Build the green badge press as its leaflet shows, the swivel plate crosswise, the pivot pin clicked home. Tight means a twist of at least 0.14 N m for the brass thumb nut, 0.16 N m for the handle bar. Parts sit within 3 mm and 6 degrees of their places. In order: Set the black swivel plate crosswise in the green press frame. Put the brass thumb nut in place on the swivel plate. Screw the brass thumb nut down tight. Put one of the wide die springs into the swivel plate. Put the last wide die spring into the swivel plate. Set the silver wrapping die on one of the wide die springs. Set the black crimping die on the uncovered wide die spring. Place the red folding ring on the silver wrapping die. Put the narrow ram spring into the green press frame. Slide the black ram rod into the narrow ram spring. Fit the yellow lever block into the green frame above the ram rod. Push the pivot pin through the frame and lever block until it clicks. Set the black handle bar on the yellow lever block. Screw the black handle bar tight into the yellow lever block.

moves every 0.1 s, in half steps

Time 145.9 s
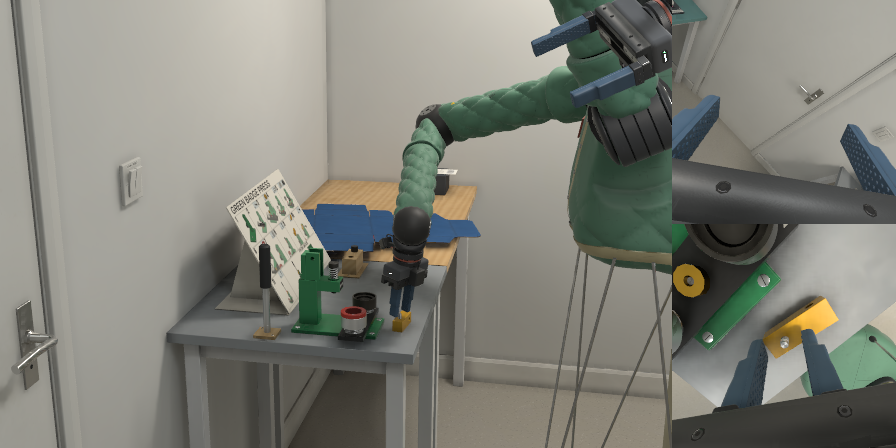C516 R531704753490599510569500572032e565613864 L562538535409540496478459589110e570454636

R502516502
R502504502
hold
R502496500500500500468
hold
R502498502
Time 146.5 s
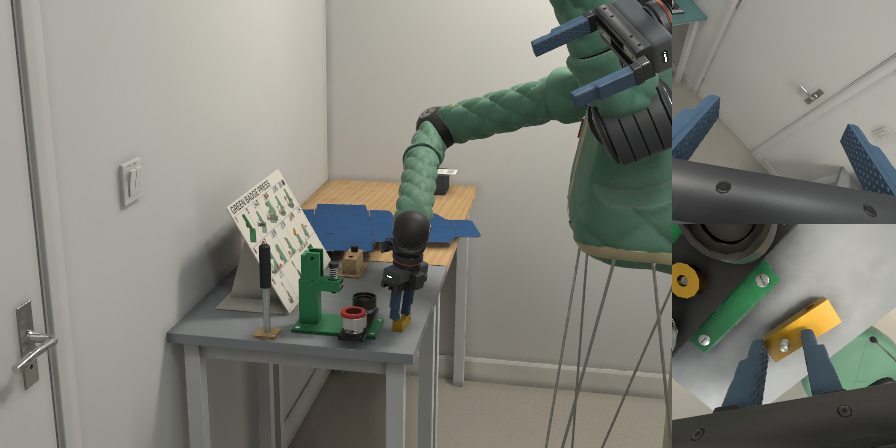C516 R531705753490599510569500573022e566614864 L562538535409540496478459589110e570454636

hold
hold
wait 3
R502478502
R498454502500496500500e495472508
R488424503498484502500e491448511
